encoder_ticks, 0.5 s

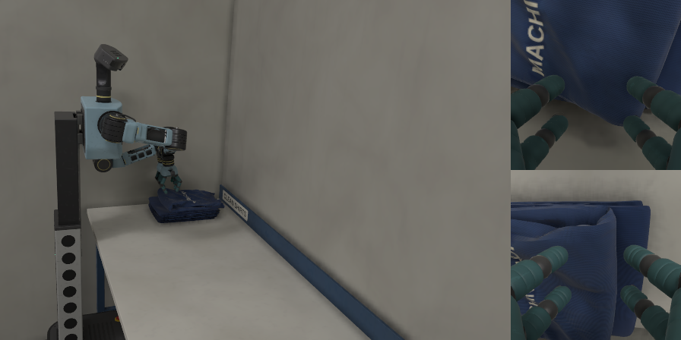R joints 80 -6 -110 80 -105 68 91, 390 113 980, 12 4 -99, -99 -3 -12, 42, tips 19 -29 131, 19 29 131, -19 29 131, -19 -29 131. L joints -6 5 4 115 1 -96 6, 418 294 953, 23 10 -97, -96 -13 -24, 46, tips 18 31 131, 19 -32 131, -19 -32 131, -19 32 131. Torso joints 879. Base. Camera -146 -2070 1750, 40 87 -27, 91 -40 9
2953,1976,791,2963,852,2816,3080,42,19,-29,131,19,29,131,-19,29,131,-19,-29,131,1976,2109,2089,3362,2057,961,2120,46,18,31,131,19,-32,131,-19,-32,131,-19,32,131,879,0,0,2048

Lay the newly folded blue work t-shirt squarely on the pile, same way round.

2913,1925,754,2940,792,2790,3144,41,19,-29,130,19,28,131,-19,29,131,-19,-29,131,1852,2131,2097,3470,2087,957,2071,47,18,31,131,19,-31,131,-19,-32,131,-19,32,131,879,0,0,2048
